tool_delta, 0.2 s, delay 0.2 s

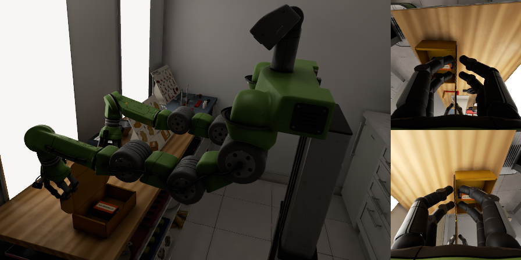R -326 664 1123, -6 97 -25, 95 -2 -32, 11, tips 18 -12 146, 18 15 146, -18 12 147, -18 -10 147. L -411 661 865, 10 97 24, -95 2 31, 10, tips 19 14 146, 18 -12 147, -18 -14 146, -18 14 146. Base. Camera 848, 3 40 92, 100 -8 0

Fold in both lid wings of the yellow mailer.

R500500500500500500489t500508500i500494500m500496499r500504499 L500501500500500500490t500494500i500508500m500506500r500494500 B500500500
